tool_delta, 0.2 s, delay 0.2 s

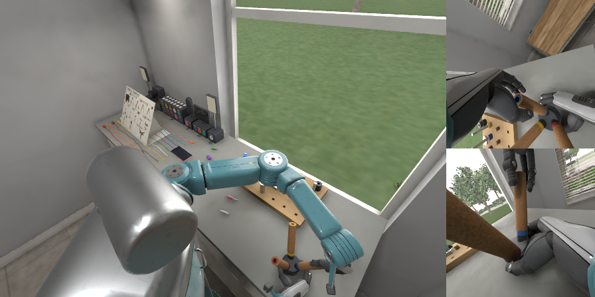R 201 846 306, 6 37 93, 100 0 -6, 60, tips 15 9 124, 23 85 126, 7 84 125. L 266 729 260, -38 88 30, -92 -40 2, 41, tips 15 -19 125, 24 -74 125, 7 -75 126. Base. Camera 863, -4 65 76, 100 6 0

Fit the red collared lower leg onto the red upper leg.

R500500500500500500485t501521498i499491500m500490499 L493500479501500501501t500501500i500500500m500500500
